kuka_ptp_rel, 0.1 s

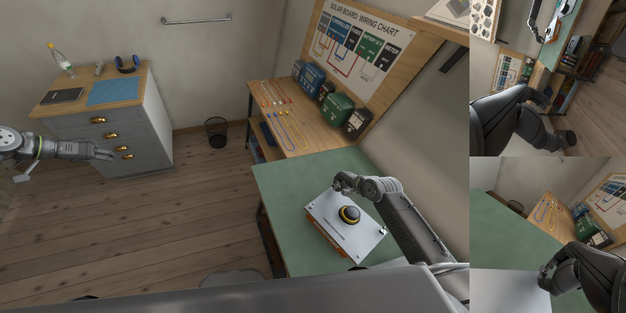R joints -19 43 13 102 41 -52 7, 416 -445 911, 1 2 -100, 99 -12 0, 3, tips 13 29 104, 13 51 104, 6 38 52, -8 35 47, -18 35 43. L joints 31 78 -35 92 116 -59 -96, 496 401 1091, 42 3 -91, -9 100 0, 56, tips 13 -5 105, 20 -74 106, 5 -74 106, -8 -34 55, -18 -33 50. Torso joints 872. Base. Head -5 52. Camera 127 -6 1535, 61 -5 -79, -9 -100 0

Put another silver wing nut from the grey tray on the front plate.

R: PTP_REL {A1 -0.15, A2 0.05, A3 0.11, A4 -0.13, A5 0.18, A6 0.18, A7 -0.18}
R: GRIP(0.0)
L: GRIP(56.4)
